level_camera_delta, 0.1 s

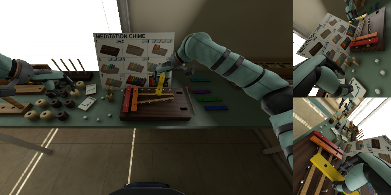R 66 328 367, 0 100 1, -96 0 29, 20, tips 12 21 105, 18 53 106, 3 54 105. L -301 284 265, 0 100 0, -58 0 -82, 17, tips 12 -19 105, 12 -60 106, 5 -37 62. Base. Head 0 34. Camera 1234, 0 77 64, 100 0 0

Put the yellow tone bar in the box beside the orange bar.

R460502485500483500485t501511498i500493498m500497499 L500500500500500500501t500500500i500500500m500500500 B500500500 E500500
